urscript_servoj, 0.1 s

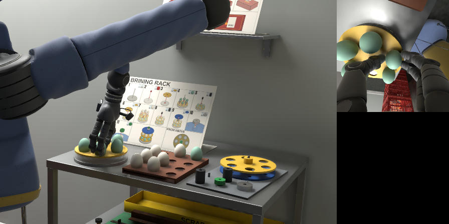R joints 113 10 -109 120 -54 16 -17, 515 169 868, -14 18 -97, -77 -63 0, 38, tips 0 -30 177, 15 29 178, -15 30 179. Torso joints 564. Base. Camera -305 -1405 1358, 56 80 -20, 82 -57 4
servoj([1.9651, 0.1707, -1.8949, 2.0862, -0.9392, 0.2877, -0.3037])
rq_move(192)
set_thumb([0.000, -0.030, 0.177])
set_index([0.015, 0.029, 0.178])
set_middle([-0.015, 0.030, 0.179])
set_torso([0.564])
set_base([0.000, 0.000, 0.0000])

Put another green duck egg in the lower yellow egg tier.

servoj([1.9653, 0.1706, -1.8950, 2.0864, -0.9392, 0.2868, -0.3036])
rq_move(185)
set_thumb([0.000, -0.033, 0.177])
set_index([0.015, 0.032, 0.178])
set_middle([-0.015, 0.033, 0.179])
